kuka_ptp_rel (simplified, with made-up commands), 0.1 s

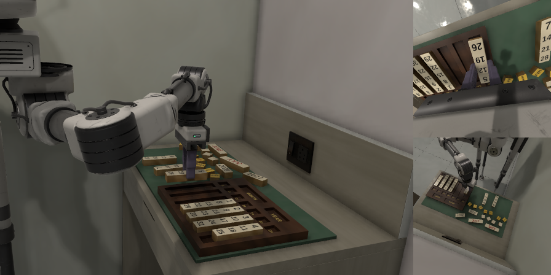R joints 80 94 -77 135 102 -97 -121, 564 -73 72, 1 0 -100, 6 100 0, 24. Torso joints 520. Camera 240 -971 437, 36 89 -28, 93 -36 5

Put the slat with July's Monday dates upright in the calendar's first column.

PTP_REL {A1 0.17, A2 -0.23, A3 -0.06, A4 0.00, A5 -0.32, A6 0.01, A7 -0.49}
GRIP(15.3)
